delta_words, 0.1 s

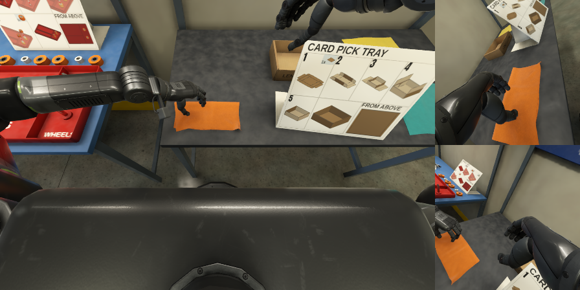R 164 239 384, -32 94 13, -41 -26 87, 44, tips 15 17 124, 21 76 126, 4 76 126, -13 77 122, -27 79 109. L -85 485 354, 15 99 7, -82 16 -55, 50, tips 15 -14 125, 21 -79 125, 4 -79 125, -13 -80 121, -28 -82 110. Base. Head 0 66. Camera 572, 0 92 39, 100 0 0

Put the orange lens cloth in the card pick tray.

R right 33 up 34 near 7 tipnear 1 ccw 4 tipleft 1 open 1t500500500r500500500l500500500 L right 12 down 7 away 7 cw 8 tipleft 2 close 1t500500500i500500500r500500500l500500500 B500500500
